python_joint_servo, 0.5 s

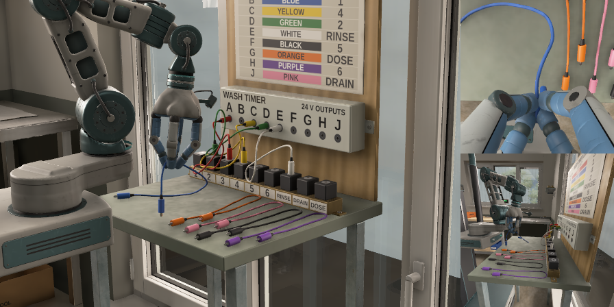R joints -9 31 -28 146 11 71 102, 340 -53 126, -17 0 -98, -68 -72 12, 0, tips 0 -8 159, 12 0 158, 0 8 159, -10 0 159. Torso joints 576. Base. Camera -643 -1367 523, 64 73 -23, 75 -66 -2
arm.servo_j([-0.152, 0.537, -0.480, 2.545, 0.184, 1.236, 1.777])
arm.gripper.move(0.000)
arm.move_thumb(0.000, -0.008, 0.159)
arm.move_index(0.012, 0.000, 0.158)
arm.move_middle(0.000, 0.008, 0.159)
arm.move_ring(-0.010, 0.000, 0.159)
torso.move(0.576)
base.move(0.000, 0.000, 0.000)

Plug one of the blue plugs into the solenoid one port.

arm.servo_j([-0.317, 0.749, -0.214, 2.490, 0.138, 1.020, 1.789])
arm.move_thumb(0.000, 0.015, 0.143)
arm.move_index(-0.019, 0.000, 0.137)
arm.move_middle(0.000, -0.024, 0.136)
arm.move_ring(0.023, 0.000, 0.136)
